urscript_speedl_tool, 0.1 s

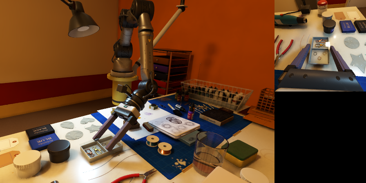R -86 303 452, -56 59 -58, -63 15 76, 72. Camera 327, 2 29 96, 100 -6 0

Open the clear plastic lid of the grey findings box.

speedl(in_tool([0.014, -0.004, -0.010, -0.34, 0.01, -0.33]), a=5)
rq_move(51)
